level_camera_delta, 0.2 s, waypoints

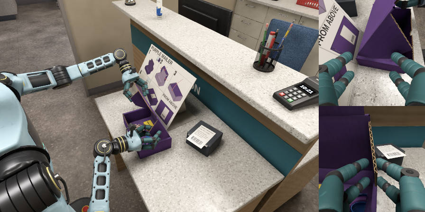R -13 628 553, 86 16 48, 49 0 -87, 8, tips 18 -12 131, 19 12 131, -19 14 131, -19 -11 131. L -103 618 801, 43 67 -61, -82 0 -58, 62, tips 18 39 131, 19 -39 131, -19 -39 131, -19 39 131. Base. Camera 746, 0 65 76, 100 0 0

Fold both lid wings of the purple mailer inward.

R500501500500499500493t500504500i500495500m500501500r500505500 L501500497500499500501t500500500i500499499m500500500r500500500 B500500500
